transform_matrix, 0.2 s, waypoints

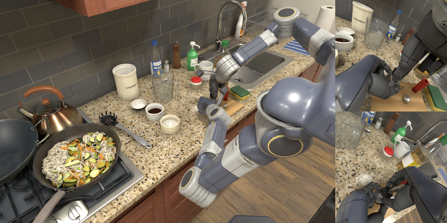R 505 -102 118, 0 0 -100, 77 -64 0, 23, tips 16 23 125, 24 63 125, 6 60 125, -10 43 56, -22 41 51. L 504 -93 79, 23 -84 -49, -97 -26 -1, 16, tips 18 -25 125, 16 -69 125, 6 -43 73, -10 -40 65, -22 -39 59. Base. Camera -38 622 759, 60 -48 -64, -66 -75 -4
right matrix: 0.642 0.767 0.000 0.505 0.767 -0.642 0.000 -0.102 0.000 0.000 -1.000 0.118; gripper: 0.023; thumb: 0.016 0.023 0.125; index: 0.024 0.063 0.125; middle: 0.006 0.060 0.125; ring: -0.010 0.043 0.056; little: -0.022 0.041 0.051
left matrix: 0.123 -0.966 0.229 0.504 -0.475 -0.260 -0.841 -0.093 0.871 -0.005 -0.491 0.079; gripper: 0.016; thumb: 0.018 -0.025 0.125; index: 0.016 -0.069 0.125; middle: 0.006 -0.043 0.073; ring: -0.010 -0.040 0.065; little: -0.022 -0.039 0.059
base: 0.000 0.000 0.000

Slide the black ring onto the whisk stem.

right matrix: 0.640 0.768 -0.003 0.505 0.768 -0.640 -0.002 -0.102 -0.003 -0.001 -1.000 0.117; gripper: 0.011; little: -0.021 0.041 0.051
left matrix: 0.124 -0.965 0.233 0.505 -0.473 -0.264 -0.841 -0.093 0.872 -0.006 -0.489 0.075; thumb: 0.015 -0.025 0.124; index: 0.015 -0.070 0.125; middle: 0.006 -0.043 0.072; ring: -0.010 -0.040 0.064; little: -0.021 -0.039 0.059
base: 0.000 -0.001 -0.001
